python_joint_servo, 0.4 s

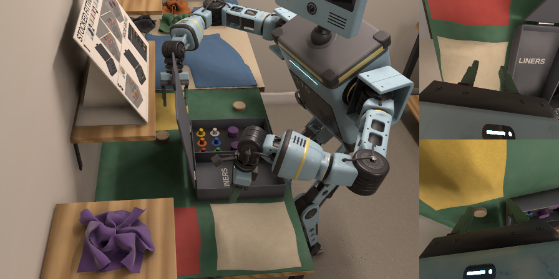R joints 118 62 -96 100 -76 61 -36, 544 -276 82, 16 43 -89, -94 35 0, 72. L joints 119 49 -84 93 87 -87 14, 582 272 140, 16 -8 -98, -51 -86 -1, 46. Torso joints 379. Base. Camera 1052 994 1126, -35 -66 -67, -90 44 3
right.servo_j([2.061, 1.079, -1.674, 1.746, -1.324, 1.056, -0.628])
right.gripper.move(0.072)
left.servo_j([2.073, 0.850, -1.458, 1.630, 1.520, -1.511, 0.248])
left.gripper.move(0.046)
torso.move(0.379)
base.move(0.000, 0.000, 0.000)

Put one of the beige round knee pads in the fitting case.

right.servo_j([2.011, 0.913, -1.655, 1.480, -1.286, 1.064, -0.752])
left.servo_j([2.074, 0.850, -1.457, 1.629, 1.521, -1.511, 0.247])
left.gripper.move(0.045)
